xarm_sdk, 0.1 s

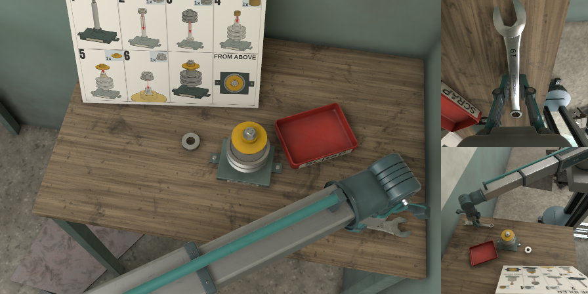R 779 532 36, -1 0 -100, 1 -100 0, 19. Base. Camera 548 203 1008, -7 42 -91, 99 17 0
arm.set_servo_cartesian([779.3, 531.7, 36.4, -180.0, 0.3, 0.5])
arm.set_gripper_position(170)
base.move(0.0, 0.0, 0.0)

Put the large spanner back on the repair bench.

arm.set_servo_cartesian([784.2, 532.0, 22.7, -179.9, 0.2, -0.6])
arm.set_gripper_position(86)
base.move(-0.1, 0.0, 0.0)
